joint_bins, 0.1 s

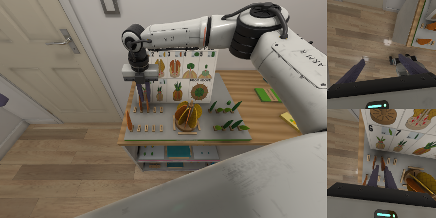R joints 98 15 -104 75 -79 81 76, 524 -59 129, 0 0 -100, -30 -95 0, 19. L joints -27 130 37 94 125 -91 26, 435 357 330, 0 0 -100, 0 -100 0, 128. Torso joints 369. Base. Head -18 52. Camera 141 -23 531, 58 -19 -79, -31 -95 0

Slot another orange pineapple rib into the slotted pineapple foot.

128 128 128 128 128 128 128 0 128 128 128 128 128 128 128 255 128 128 128 128 128 128
